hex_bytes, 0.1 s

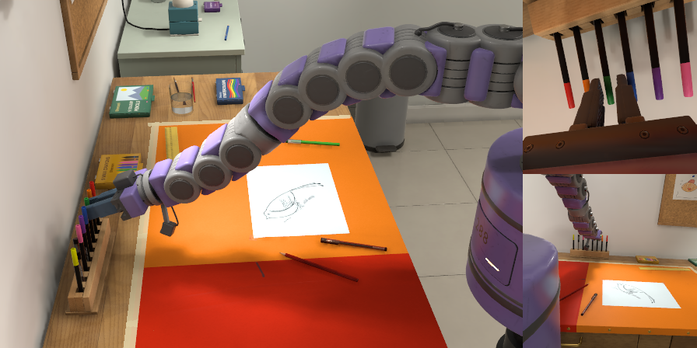R -335 771 1114, -90 42 13, -15 0 -99, 20. Base. Camera 1651, 0 53 85, 100 0 0

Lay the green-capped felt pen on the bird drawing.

800800800800800800FFF800800800
